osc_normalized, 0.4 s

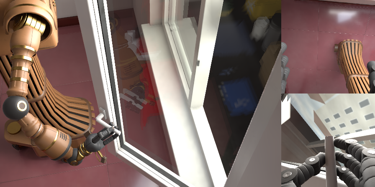R 349 -662 1122, 79 10 60, 49 49 -72, 8, tips 0 -10 142, 23 18 148, 0 16 147, -23 5 143. L 437 368 1225, 0 0 -100, 0 -100 0, 126, tips 0 76 145, 23 -74 147, 0 -74 147, -23 -74 147. Camera 371 -1436 2415, 8 58 -81, 98 -17 -3

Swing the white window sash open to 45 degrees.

[-0.002, 0.000, -0.003, 0.000, 0.000, 0.000, 1.00, 0.000, -0.066, 0.042, 0.000, 0.048, 0.016, 0.000, 0.043, 0.023, 0.000, 0.024, 0.014, 0.000, 0.000, 0.000, 0.000, 0.000, 0.000, -1.00, 0.000, 0.000, 0.000, 0.000, 0.000, 0.000, 0.000, 0.000, 0.000, 0.000, 0.000, 0.000]
